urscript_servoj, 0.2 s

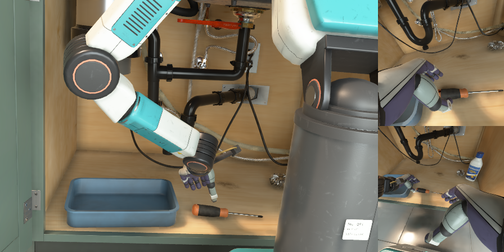R joints -35 19 -12 137 -164 37 -143, 238 -75 227, -10 61 -79, 96 -15 -24, 93, tips 15 -10 122, 21 103 119, 4 105 123, -13 105 119, -28 102 98. L joints 33 44 -76 99 139 49 -49, 431 122 84, 21 -36 -91, -95 -28 -11, 61, tips 15 -9 122, 21 -85 123, 4 -86 123, -12 -86 120, -27 -87 105. Torso joints 26. Camera -566 322 530, 96 -13 -26, -11 -99 9
servoj([-0.6117, 0.3314, -0.2023, 2.3888, -2.8639, 0.6376, -2.4955]) # right
rq_move(0) # right
set_thumb([0.015, -0.010, 0.122]) # right
set_index([0.021, 0.103, 0.119]) # right
set_middle([0.004, 0.105, 0.123]) # right
set_ring([-0.013, 0.105, 0.119]) # right
set_little([-0.028, 0.102, 0.098]) # right
servoj([0.5700, 0.7647, -1.3235, 1.7323, 2.4181, 0.8487, -0.8573]) # left
rq_move(87) # left
set_thumb([0.015, -0.009, 0.122]) # left
set_index([0.021, -0.085, 0.123]) # left
set_middle([0.004, -0.086, 0.123]) # left
set_ring([-0.012, -0.086, 0.120]) # left
set_little([-0.027, -0.087, 0.105]) # left
set_torso([0.026])

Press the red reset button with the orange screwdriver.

servoj([-0.6095, 0.3323, -0.2026, 2.3907, -2.8637, 0.6414, -2.4950]) # right
servoj([0.6546, 0.7928, -1.3877, 1.7341, 2.5101, 0.7634, -0.9960]) # left
rq_move(86) # left
set_index([0.021, -0.086, 0.123]) # left
set_ring([-0.013, -0.087, 0.119]) # left
set_little([-0.027, -0.088, 0.105]) # left
